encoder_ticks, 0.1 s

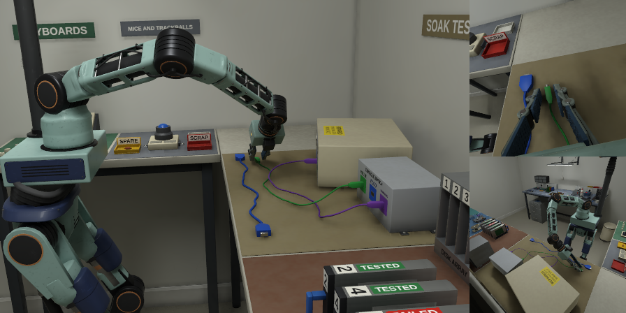R joints -148 -71 -128 84 -1 47 81, 576 207 31, -8 74 -67, 99 11 0, 29. Torso joints 380. Camera 387 -1313 481, 7 96 -28, 100 -8 -3
360,1245,592,3000,2036,2585,2965,29,380

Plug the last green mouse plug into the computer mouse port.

361,1234,592,2998,2035,2580,2958,29,380
